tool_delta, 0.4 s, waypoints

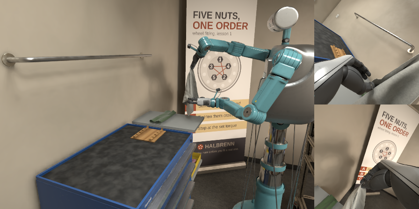R 244 101 1461, -35 89 29, 32 -18 93, 0, tips 14 44 125, 22 50 126, 7 52 127. L 234 318 1399, -62 3 78, 78 0 63, 19, tips 15 -30 124, 21 -64 125, 4 -65 125. Base. Camera 1439, 0 24 97, 100 1 0

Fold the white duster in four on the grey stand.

R500500500500500500500t505529487i496480490m498488493 L500500511500500500501t500500500i500500500m500499500
